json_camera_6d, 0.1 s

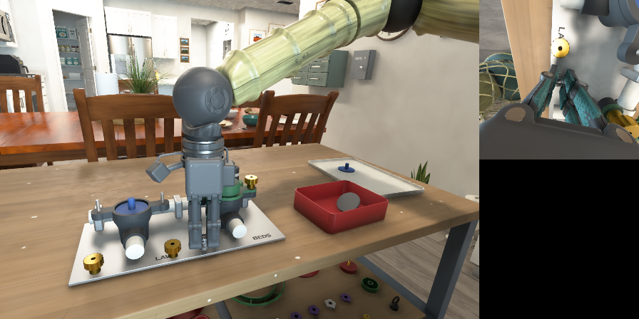R -61 129 464, -3 95 31, -17 -31 94, 14. Camera 1105, 4 -95 -31
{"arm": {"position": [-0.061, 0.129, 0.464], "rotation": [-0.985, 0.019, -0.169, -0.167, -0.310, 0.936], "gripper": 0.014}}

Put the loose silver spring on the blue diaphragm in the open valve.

{"arm": {"position": [-0.061, 0.120, 0.461], "rotation": [-0.985, 0.018, -0.169, -0.166, -0.310, 0.936], "gripper": 0.011}}
